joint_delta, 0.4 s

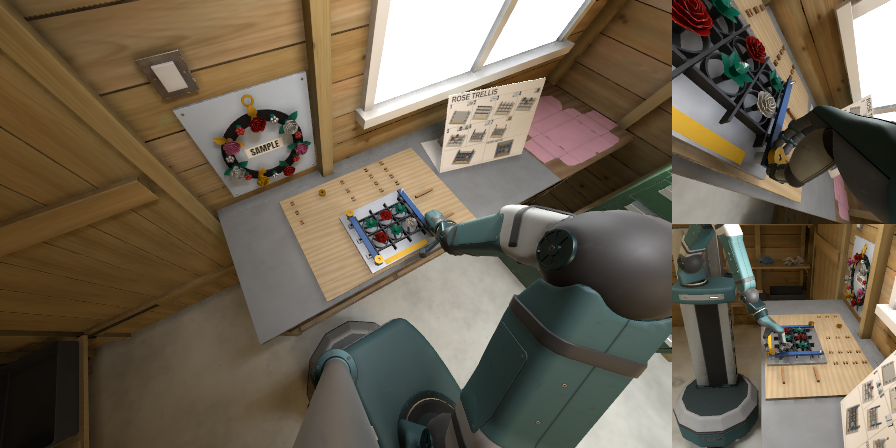R joints -46 37 121 -22 -36, 435 378 870, 38 -11 -92, 28 96 0, 23, tips 15 26 124, 24 63 125, 7 64 125. Torso joints 654. Base. Head 63 63. Camera -31 230 1585, 21 41 -89, 89 -45 0

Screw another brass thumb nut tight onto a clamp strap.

R521501464591773483t503528491i498486495m499484494 B500500500
